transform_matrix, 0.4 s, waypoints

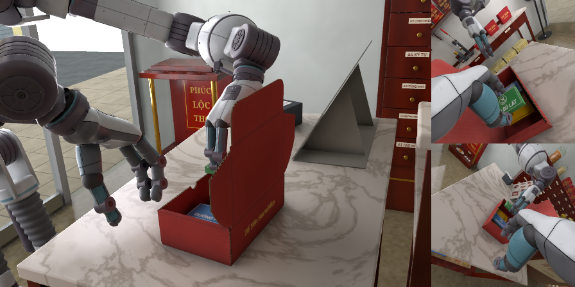R 636 -249 161, 25 -4 -97, 13 99 -1, 60, tips 21 18 153, 30 98 155, 6 98 154. L 696 25 119, 9 -4 -99, 14 99 -3, 53, tips 21 -20 153, 30 -93 155, 6 -94 154. Base. Camera 1013 -736 482, -39 85 -36, 92 40 -6
right matrix: -0.958 0.135 0.255 0.636 0.129 0.991 -0.040 -0.249 -0.258 -0.005 -0.966 0.161; gripper: 0.060; thumb: 0.021 0.018 0.153; index: 0.030 0.098 0.155; middle: 0.006 0.098 0.154
left matrix: -0.986 0.137 0.092 0.696 0.134 0.990 -0.045 0.025 -0.098 -0.032 -0.995 0.119; gripper: 0.053; thumb: 0.021 -0.020 0.153; index: 0.030 -0.093 0.155; middle: 0.006 -0.094 0.154
base: 0.000 0.000 0.000

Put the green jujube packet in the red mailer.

right matrix: -0.957 0.135 0.255 0.636 0.129 0.991 -0.039 -0.249 -0.258 -0.004 -0.966 0.161; index: 0.030 0.097 0.155
left matrix: -0.987 0.129 0.098 0.698 0.124 0.991 -0.050 0.023 -0.104 -0.038 -0.994 0.063; gripper: 0.038; thumb: 0.022 -0.032 0.151; index: 0.030 -0.086 0.154; middle: 0.006 -0.090 0.153
